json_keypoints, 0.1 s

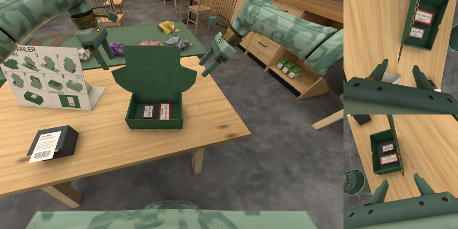R 623 -132 233, -1 53 -85, 100 0 -1, 69. L 627 253 260, 0 -11 -99, -100 1 0, 67. Base. Head 0 53. Camera 162 0 529, 60 0 -80, 0 -100 0
{"right": {"points": [623.7, -195.6, 334.7, 578.3, -132.1, 233.3, 667.5, -132.2, 232.5]}, "left": {"points": [626.4, 267.0, 379.0, 583.3, 253.6, 259.6, 670.0, 253.1, 259.9]}, "base": [0.0, 0.0, 0.000], "head": [-0.001, 0.932]}

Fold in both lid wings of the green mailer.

{"right": {"points": [625.7, -191.4, 329.0, 595.1, -127.9, 227.4, 655.3, -128.1, 226.9]}, "left": {"points": [627.7, 266.5, 371.1, 598.2, 252.7, 251.9, 657.8, 253.1, 252.0]}, "base": [0.1, 0.0, 0.000], "head": [-0.003, 0.930]}
